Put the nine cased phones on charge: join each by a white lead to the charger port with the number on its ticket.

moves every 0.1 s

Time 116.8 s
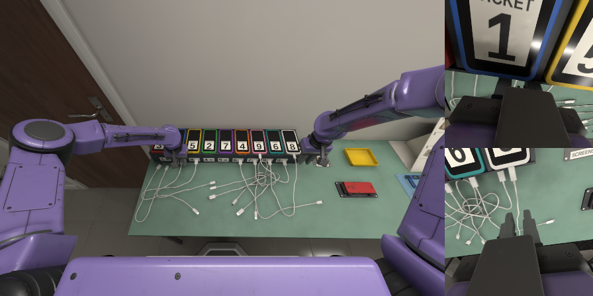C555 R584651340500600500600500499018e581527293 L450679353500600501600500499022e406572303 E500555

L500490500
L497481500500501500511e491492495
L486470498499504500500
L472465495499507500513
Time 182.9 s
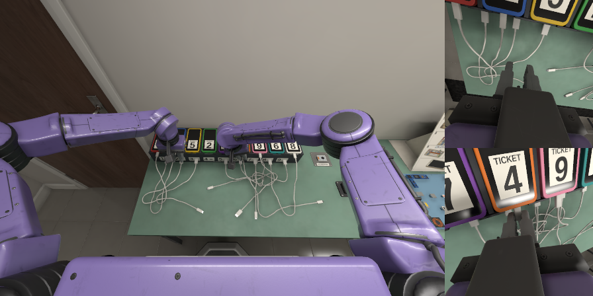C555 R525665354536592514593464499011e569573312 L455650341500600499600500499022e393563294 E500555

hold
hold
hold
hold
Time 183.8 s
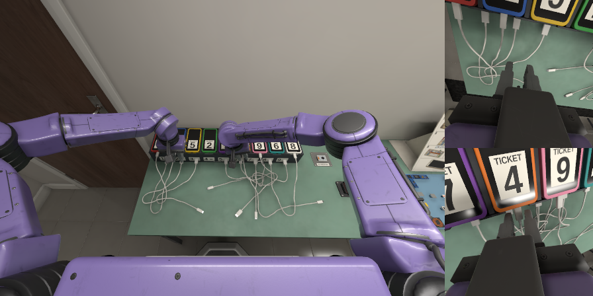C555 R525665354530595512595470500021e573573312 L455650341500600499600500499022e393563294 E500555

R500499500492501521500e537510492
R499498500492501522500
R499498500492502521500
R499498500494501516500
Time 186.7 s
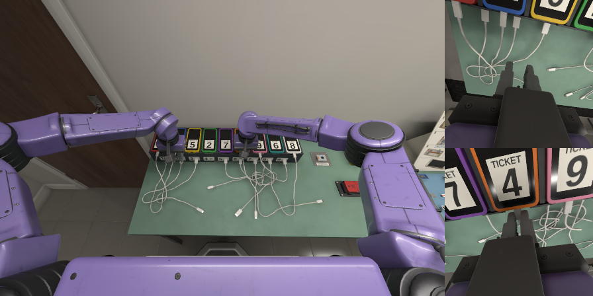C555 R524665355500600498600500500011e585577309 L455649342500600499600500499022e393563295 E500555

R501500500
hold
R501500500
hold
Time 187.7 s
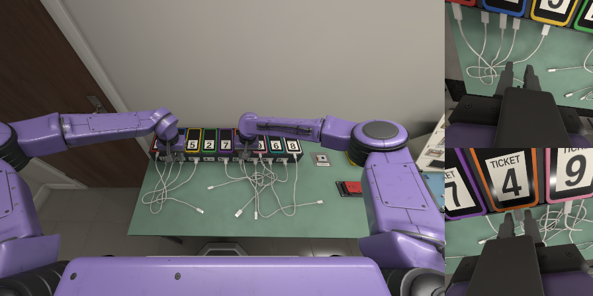C555 R524665354500600499600500500020e586576308 L455649341500600499600500499022e393563294 E500555

hold
R500494499
R501484499e504494499
R511479494500505500504e515488495
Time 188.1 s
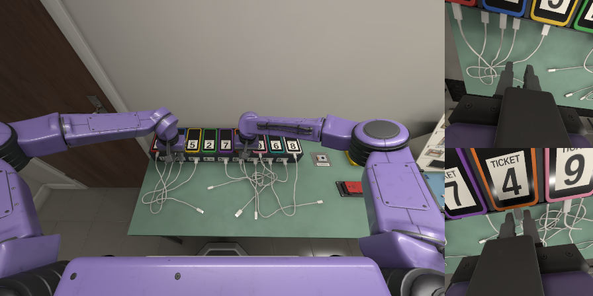C555 R524663354500600500600500499018e587576308 L455650341500600499600500499022e393563294 E500555

R528481485500514500500e532487487
R545489474500522500505e545486478
R557494468500528500500e555487469
R562499464500531500504e555487464
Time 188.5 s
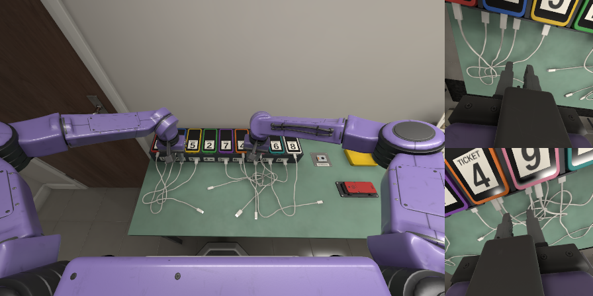C555 R536659348500600500598500481027e599572303 L455650341500600499600500499022e393563294 E500555

R564500463500532500500e555491458
R564500462499532500504e551494454
R563501462499532500500e548498450
R564502461499532500505e545501445
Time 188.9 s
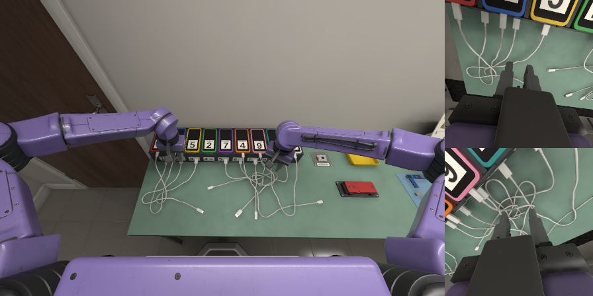C555 R556658336499600501585501448035e616568289 L455649341500600499600500499022e393563294 E500555

R564501462499532499500e542504440
R565501462499533499504e539507433
R564501462499533499500
R564501462499533500505
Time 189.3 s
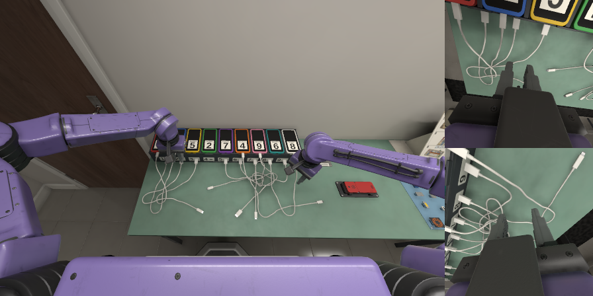C555 R576659325500600500562501421044e629571268 L455650341500600499600500499022e393563294 E500555

R563501462499532500500
R562506463500531500500
R559514464499529499500
R549522470499525499500
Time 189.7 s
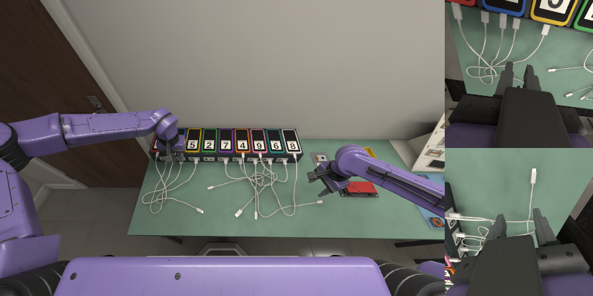C555 R596660314499600501532501405049e635577244 L455650341500600499600500499022e393563294 E500555

R536526479499518499500
R521523488500511499503
R510514495
hold
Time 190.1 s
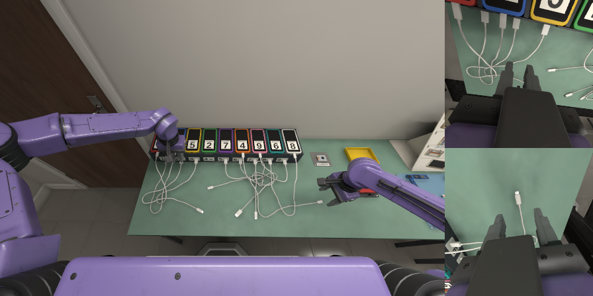C555 R605667308500600500516500401052e635579237 L455650341500600499600500499022e393563294 E500555

hold
hold
R500500499
hold
hold
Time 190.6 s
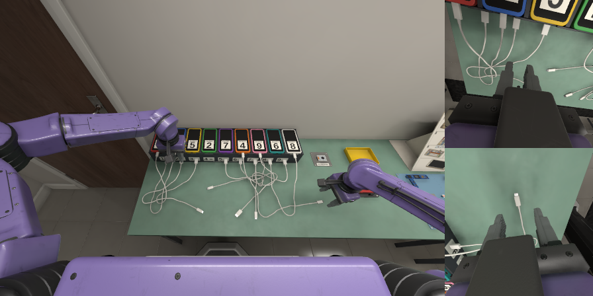C555 R606667308500600500516500401052e635579237 L455650341500600499600500499022e393563294 E500555

R500507500499500500469
R499515500
R499525501
R498531502
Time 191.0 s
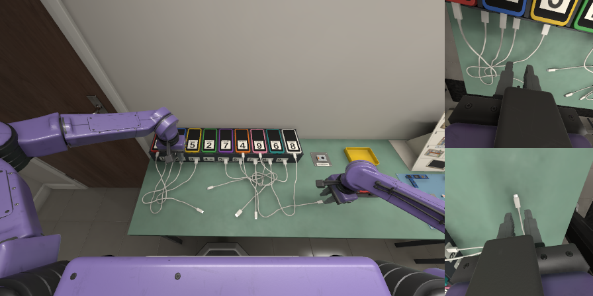C555 R605671308500600499516499401021e635578240 L455650341500600499600500499022e393563294 E500555

R499532502
R498531501500499500500
R499526500
R499521500
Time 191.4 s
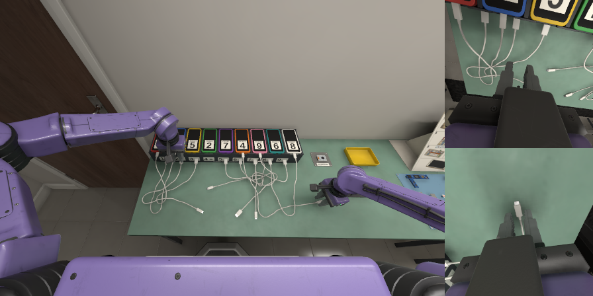C555 R605681308500600499516499401021e635577248 L455650341500600499600500499022e393563294 E500555

R500513499
hold
hold
hold
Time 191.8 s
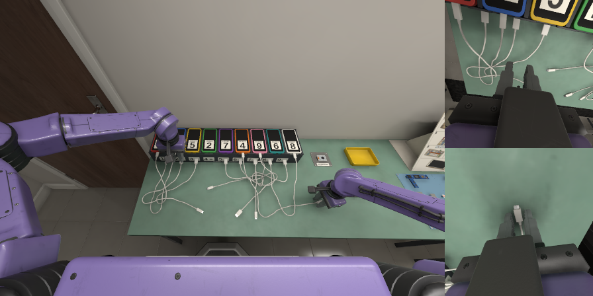C555 R605684308500600499516499401021e635577250 L455650341500600499600500499022e393563294 E500555

hold
R500500500500500500479
hold
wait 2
R500497500
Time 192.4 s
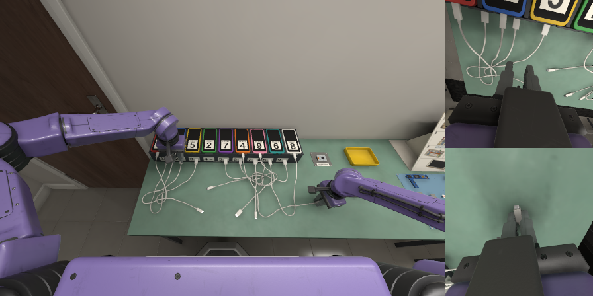C555 R605685308500600499516499401011e635577250 L455650341500600499600500499022e393563294 E500555

R500491500
R500483500
R500475500501500500500
R500472500
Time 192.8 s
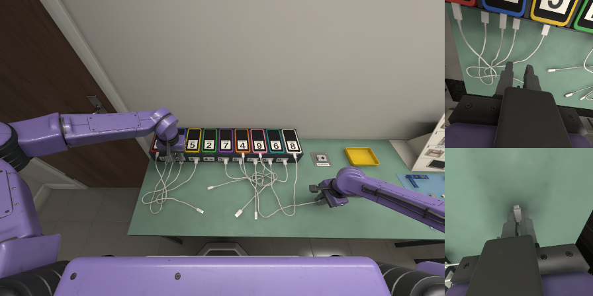C555 R605680308500600500516500401011e635577247 L455650341500600499600500499022e393563294 E500555

R500475500
R500482500
R500490500
hold
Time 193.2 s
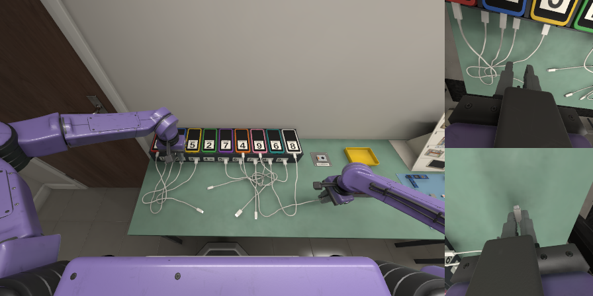C555 R605674308500600500516500401011e635578241 L455650341500600499600500499022e393563294 E500555

hold
hold
R498491501500499500500
R495481504500496500500
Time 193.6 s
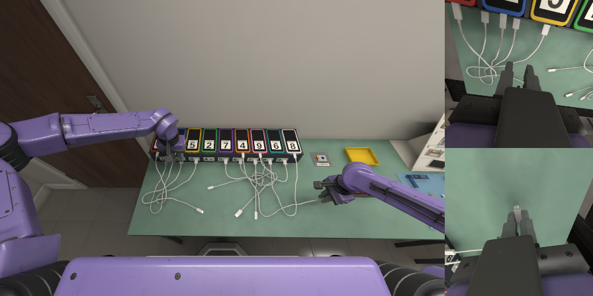C555 R605672309500600500517500401011e635578241 L455650341500600499600500499022e393563294 E500555

R490467509500491500500
R485460514500486500500
R479464521500479500500
R473476526499474500500
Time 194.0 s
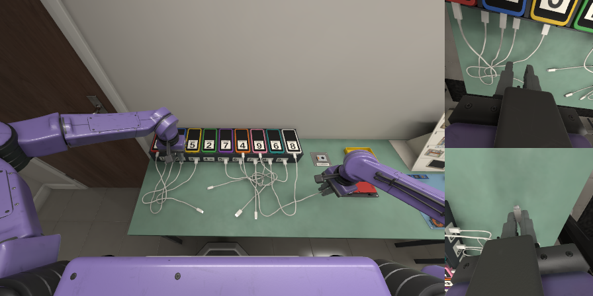C555 R600661313500600501533500405011e635578241 L455649341500600499600500499022e393563294 E500555

R469488530499470500500
R468495532500468500500
R467498533500467501500
R467499532500467501500e487489550
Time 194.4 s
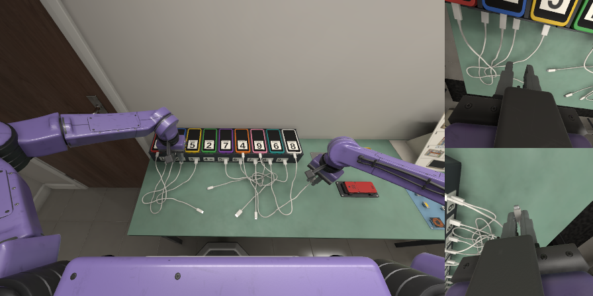C555 R590659323500600500563499423011e633572257 L455650341500600499600500499022e393563294 E500555

R467499532500468501500
R467500532501468500500
R467500533501468500500
R467500533501467500500
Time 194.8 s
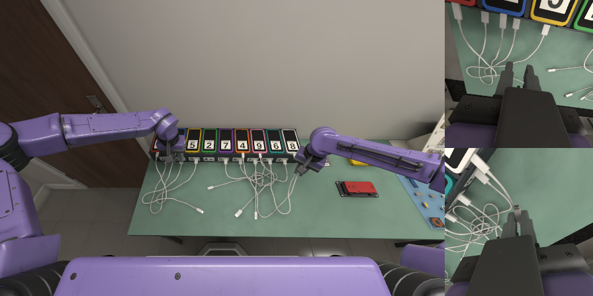C555 R579659334500600500587499450011e628570272 L455650341500600499600500499022e393563294 E500555

R467500532500467500500
R467502531500468501500
R468508531500469501500e474505535
R471515530500472501500e473512534
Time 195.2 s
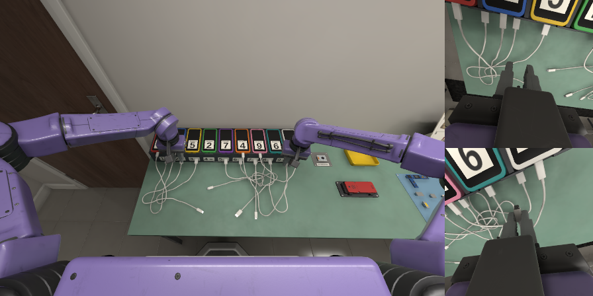C555 R569660344500600499599500483011e619568285 L455649341500600499600500499022e393563294 E500555

R478517527500479500500
R487514524501487500500
R494509516501493500500
hold
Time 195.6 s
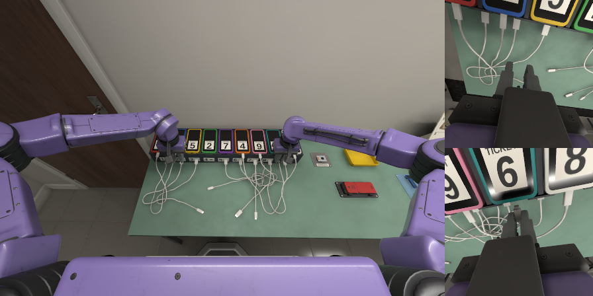C555 R564666351500600499600500499011e612573293 L455651341500600499600500499022e393564294 E500555

hold
hold
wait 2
R500500501
R500501502499501500500
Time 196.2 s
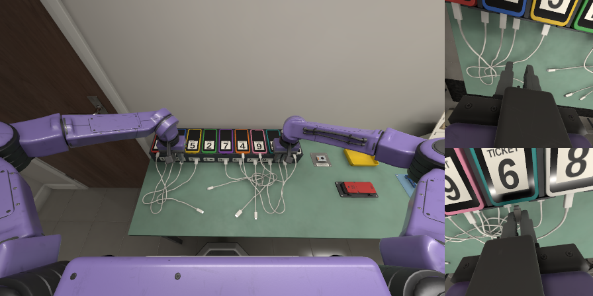C555 R564666351500600499600500500011e612573293 L455651341500600499600500499022e393564294 E500555

R500501504
R501500507
R501500509
R500500510
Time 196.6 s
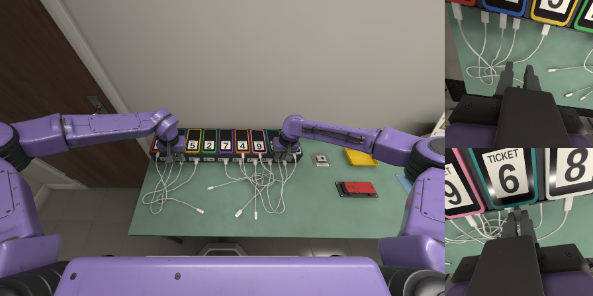C555 R564666353500600498600500499011e611574294 L455650341500600499600500499022e393564294 E500555

R500500511
R500500513
hold
R501501511
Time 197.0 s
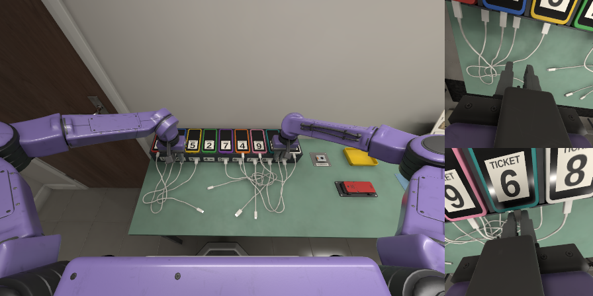C555 R564666355500600497600500499011e609574297 L455650342500600499600500499022e393564295 E500555

hold
R501500507
R501500504
R501500501
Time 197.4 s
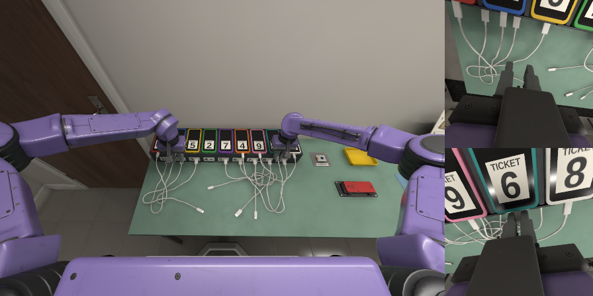C555 R564666355500600497600500499011e609574297 L455650342500600499600500499022e393564295 E500555

R501500499
R500500497
hold
hold
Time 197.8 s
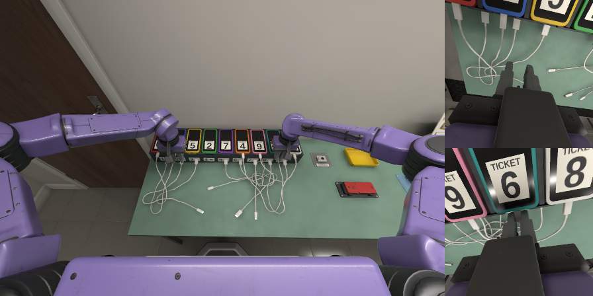C555 R564666354500600499600500499011e610573295 L455651341500600499600500499022e393564294 E500555

R500500498
hold
hold
R500500498500500500510
R500500498500500500507
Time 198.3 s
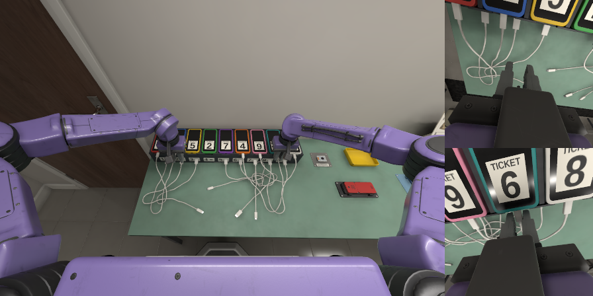C555 R564666354500600499600500499021e610573295 L455651341500600499600500499022e393564294 E500555

hold
R500500500
R500495500500499500500
R500486500
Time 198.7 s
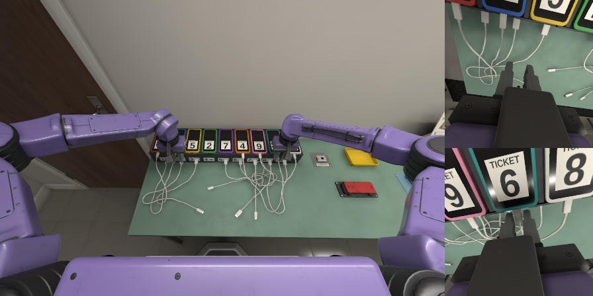C555 R564665353500600499600500499018e610573295 L455651341500600499600500499022e393564294 E500555

R498480496500493500500e506493494
R494481489500483500503e508494492
R491487482500473500505e509500492
R489493478500467500500
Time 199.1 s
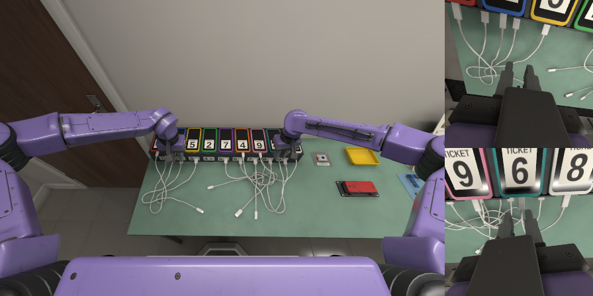C555 R563659350500600499598500518023e613570293 L455649341500600499600500499022e393564294 E500555

R488497477499465500500
R489500477500464500500
R488500477500464500505
R488500476500465500500e507504493
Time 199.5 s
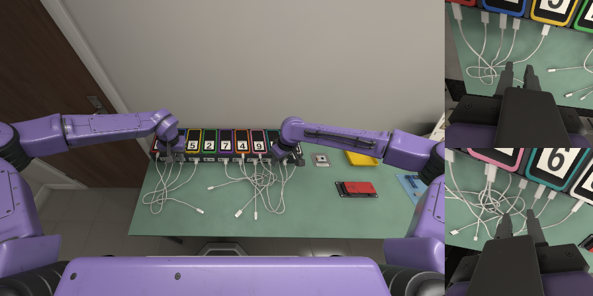C555 R559660343500600500584500555028e615571290 L455651341500600499600500499022e393564294 E500555

R488500476500465500500
R488500476500465500500
R488500477500464500504
R488500476500464500500
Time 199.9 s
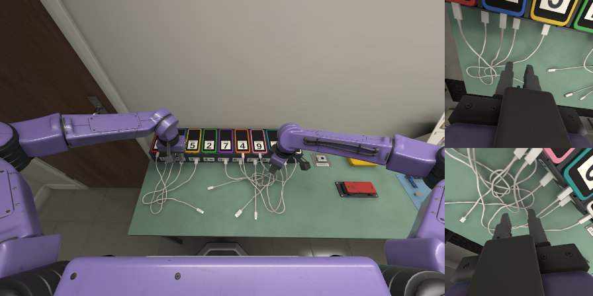C555 R555659335501600500556500583032e616572289 L455650341500600499600500499022e393564294 E500555

R488500476500465500500e504505496
R488500476500465500500
R488500476499465500505
R489500477500465500500
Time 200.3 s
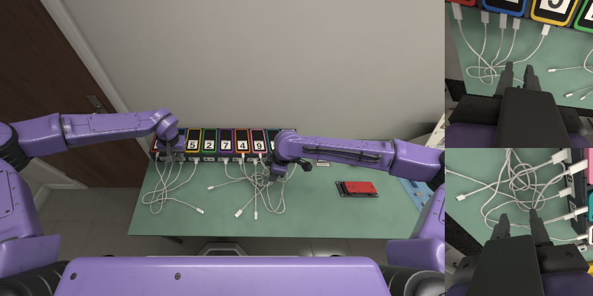C555 R551659328501600500520500598037e618573287 L455650341500600499600500499022e393563294 E500555

R489501476499465500500
R488500476500465500500e502503499
R488500476500464500504e501504498
R488500476500464500500e500506499
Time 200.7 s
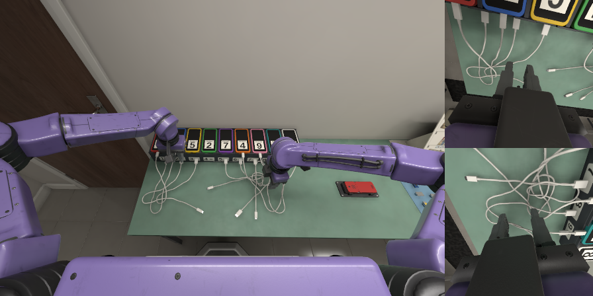C555 R548659320501600500481500598041e618573287 L455649341500600499600500499022e393563294 E500555

R488500476500464500503
R488500476500465500500
R488500476499465500500
R488500477499465500500
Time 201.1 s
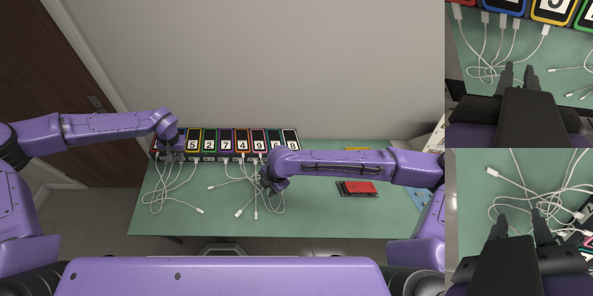C555 R544659312501600500445500583044e618574287 L455649341500600499600500499022e393563294 E500555

R488501477499465500504e499504502
R488501477500465500500e498507502
R488504476500465500500
R488507476500464501500
